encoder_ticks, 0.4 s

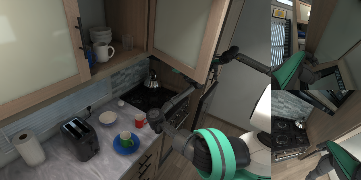R joints 116 25 -90 73 -98 83 -132, 583 -81 469, 0 0 -100, 100 0 0, 96, tips 15 -12 123, 21 106 124, 4 106 125, -13 107 122, -28 104 102. L joints 76 34 -65 102 119 102 -7, 511 211 654, 63 11 77, 26 -96 -8, 26, tips 15 -27 124, 24 -67 125, 6 -68 125, -10 -40 66, -21 -39 60. Torso joints 421. Camera -325 522 983, 82 -7 -56, -8 -100 0
3369,2335,1026,2875,930,2989,546,96,15,-12,123,21,106,124,4,106,125,-13,107,122,-28,104,102,2910,2430,1313,3207,3405,3208,1970,26,15,-27,124,24,-67,125,6,-68,125,-10,-40,66,-21,-39,60,421

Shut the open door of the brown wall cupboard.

3370,2334,1026,2874,930,2989,546,96,15,-12,123,21,106,124,4,106,125,-13,107,122,-28,104,102,2759,2502,1521,3334,3364,3186,1760,26,15,-26,124,24,-67,125,6,-68,125,-10,-40,66,-21,-39,60,420
